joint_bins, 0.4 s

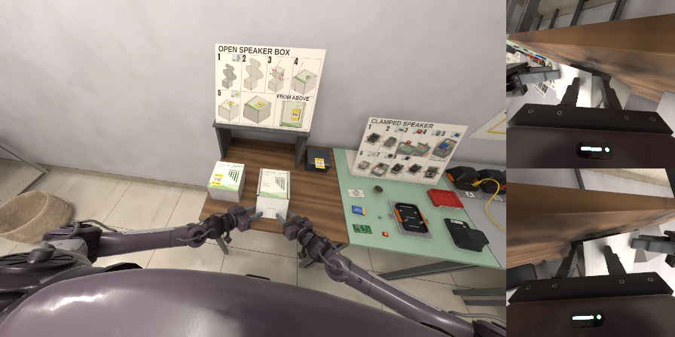R joints 9 46 -69 99 16 -9 51, 439 -71 38, 69 54 -48, -50 84 21, 46. L joints 20 47 -81 93 16 2 59, 436 48 36, 60 -68 -42, 62 73 -30, 37. Torso joints 861. Base. Head 10 52. Camera 128 12 745, 61 10 -79, 17 -99 0

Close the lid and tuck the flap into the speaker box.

129 128 128 127 127 128 129 107 129 127 128 126 127 129 129 84 128 128 128 128 128 128
